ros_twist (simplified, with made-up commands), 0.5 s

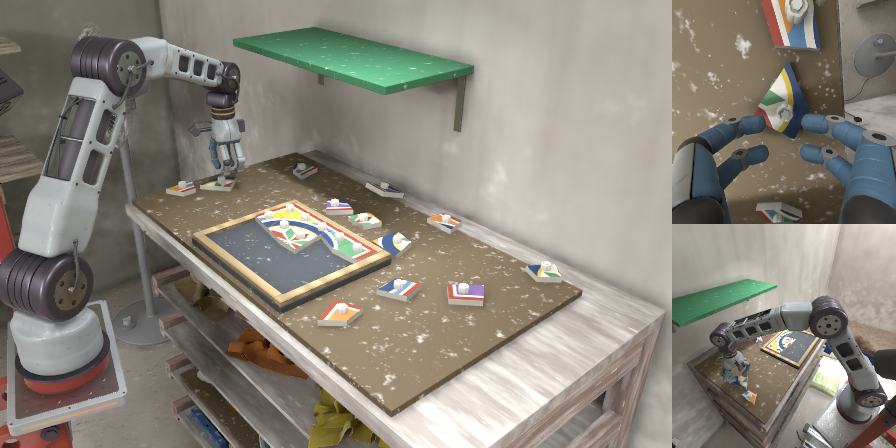R 779 397 55, -1 -1 -100, -5 100 -1, 35, tips 18 -25 131, 18 25 131, -18 25 131, -18 -25 131. Base. Camera 396 -1129 712, 37 80 -47, 91 -42 0

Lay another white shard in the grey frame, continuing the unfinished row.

twist: {linear: {x: 0.000, y: 0.002, z: -0.009}, angular: {x: -0.01, y: 0.00, z: 0.00}}
gripper: {position: 0.033}
thumb: {thumb_x: 0.000, thumb_y: 0.005, thumb_z: 0.000}
index: {index_x: 0.000, index_y: -0.005, index_z: 0.000}
middle: {middle_x: 0.000, middle_y: -0.002, middle_z: 0.000}
ring: {ring_x: 0.000, ring_y: 0.003, ring_z: 0.000}
cmd_vel: {linear: {x: 0.000, y: 0.000}, angular: {z: 0.000}}
